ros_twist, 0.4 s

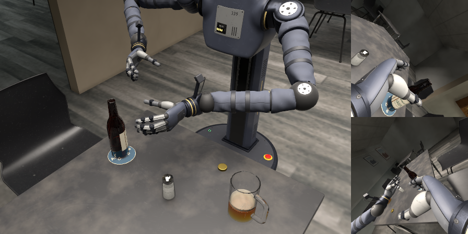R 451 -154 202, 17 97 -18, 99 -17 1, 88, tips 15 -5 124, 21 98 126, 4 98 125, -12 98 122, -28 97 106. L 660 29 193, 53 -85 2, -85 -53 0, 96, tips 15 12 123, 21 -106 124, 3 -106 126, -13 -107 122, -27 -102 104. Camera 1232 648 787, -61 -52 -59, -63 77 -3

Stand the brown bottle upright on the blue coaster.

finished: true
